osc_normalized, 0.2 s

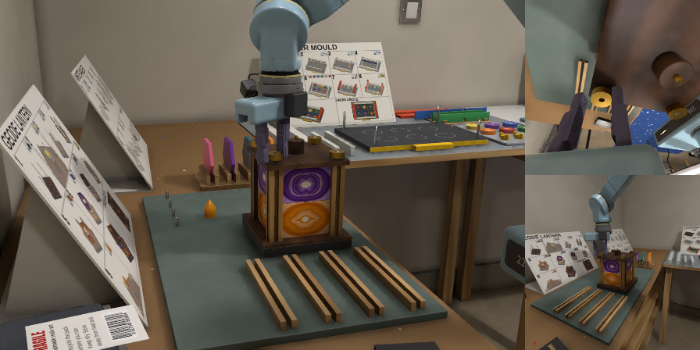R 551 -184 182, -1 0 -100, -86 -50 1, 32. Base. Camera 804 655 406, -25 -92 -29, -97 26 0

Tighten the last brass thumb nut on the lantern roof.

[0.000, 0.000, -0.002, 0.000, 0.000, 0.000, 0.44, 0.000, 0.000, 0.000]
